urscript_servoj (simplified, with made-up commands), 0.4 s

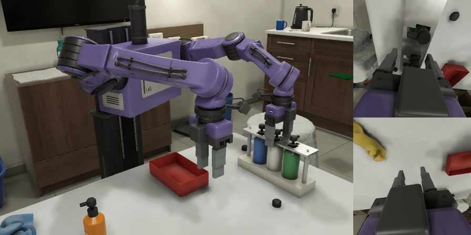R joints 129 48 43 77 89 98 -84, 574 -380 213, 0 0 -100, -94 34 0, 44. L joints 104 -1 63 49 -32 -95 53, 611 6 139, 0 0 -100, -34 -94 0, 76. Torso joints 625. Base. Camera 895 -959 594, -54 76 -36, 82 57 -3
right: servoj([2.2563, 0.8336, 0.7493, 1.3377, 1.5449, 1.7109, -1.4602])
right: rq_move(136)
left: servoj([1.8080, -0.0109, 1.0974, 0.8546, -0.5655, -1.6648, 0.9194])
left: rq_move(48)
set_torso([0.625])
set_base([0.000, 0.000, 0.0000])

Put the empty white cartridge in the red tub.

right: servoj([2.2557, 0.8331, 0.7494, 1.3369, 1.5452, 1.7110, -1.4606])
left: servoj([1.8061, -0.0144, 1.0966, 0.8489, -0.5636, -1.6662, 0.9174])
left: rq_move(126)
set_base([0.000, 0.000, 0.0001])
